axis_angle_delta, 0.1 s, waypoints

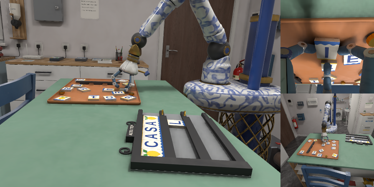R 549 24 14, 29 -2 -96, 52 84 14, 45, tips 0 -34 136, 26 17 133, -23 14 132. Base. Camera 593 1081 259, -12 -96 -24, -99 12 4

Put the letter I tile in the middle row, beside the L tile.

position: -2.4 5.3 3.0; rotation: 0.55 0.31 -0.78 0.5; gripper: 2.9; thumb: 0.0 0.5 -0.3; index: -0.4 -0.5 -0.3; middle: 0.2 -0.1 -0.2
base: 0.0 0.0 0.0
